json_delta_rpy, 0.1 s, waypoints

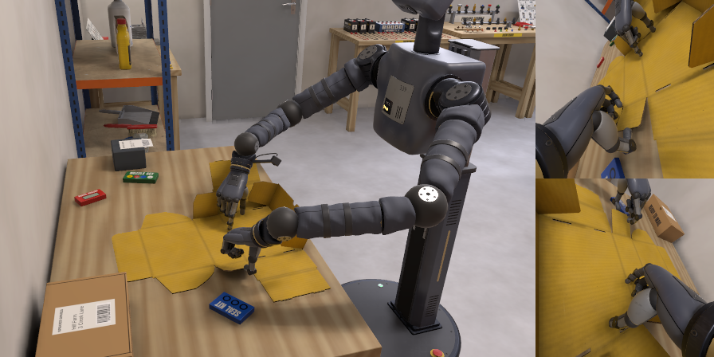R 591 -17 17, 1 0 -100, 63 78 0, 53, tips 15 0 125, 14 92 126, 7 43 73, -10 41 65, -21 40 59. L 652 225 34, 24 -7 -97, -34 93 -15, 28, tips 16 -17 106, 16 -77 107, 6 -44 74, -10 -40 66, -21 -39 59. Base. Camera 929 1198 778, -30 -84 -45, -95 32 4

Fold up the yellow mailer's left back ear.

{"right": {"position": {"x": -2.6, "y": -4.9, "z": -19.0}, "rotation": {"roll": -1.5, "pitch": 1.8, "yaw": 0.0}, "grip": 0.58, "thumb": {"thumb_x": 0.3, "thumb_y": -0.6, "thumb_z": -0.2}, "index": {"index_x": 1.2, "index_y": 2.9, "index_z": -0.2}, "middle": {"middle_x": 0.0, "middle_y": 0.0, "middle_z": -0.8}, "ring": {"ring_x": -0.1, "ring_y": 0.0, "ring_z": -0.8}, "little": {"little_x": 0.2, "little_y": 0.0, "little_z": 0.1}}, "left": {"position": {"x": 3.1, "y": -22.1, "z": 15.0}, "rotation": {"roll": -0.5, "pitch": 0.3, "yaw": -0.1}, "grip": 0.26, "thumb": {"thumb_x": 2.1, "thumb_y": -1.9, "thumb_z": -1.7}, "index": {"index_x": 0.0, "index_y": -0.1, "index_z": 0.0}, "middle": {"middle_x": 0.2, "middle_y": -0.2, "middle_z": -0.3}, "ring": {"ring_x": -0.2, "ring_y": 0.0, "ring_z": -0.3}, "little": {"little_x": 0.0, "little_y": 0.6, "little_z": -0.4}}, "base": {"forward": -0.5, "left": 0.0, "turn_left": 0.0}}
